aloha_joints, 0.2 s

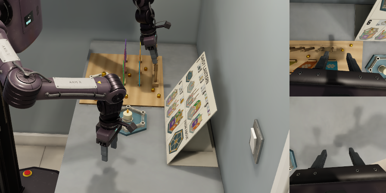R joints 65 45 -86 86 -75 -16 140, 481 -231 95, -1 0 -100, -19 -98 0, 64. L joints 83 61 -100 91 -61 -13 124, 547 346 171, 26 3 -96, 9 -100 0, 50. Torso joints 848. Base. Camera 768 -1345 1123, -12 82 -57, 98 18 4
[1.456, 1.063, -1.751, 1.596, -1.068, -0.219, 2.163, 0.46, 1.137, 0.778, -1.498, 1.500, -1.309, -0.283, 2.439, 0.58, 0.848, 0.000, 0.000, 0.000]

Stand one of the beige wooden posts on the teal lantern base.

[1.448, 1.078, -1.745, 1.545, -1.058, -0.198, 2.128, 0.46, 1.137, 0.778, -1.498, 1.500, -1.309, -0.283, 2.439, 0.58, 0.848, 0.000, 0.000, 0.000]
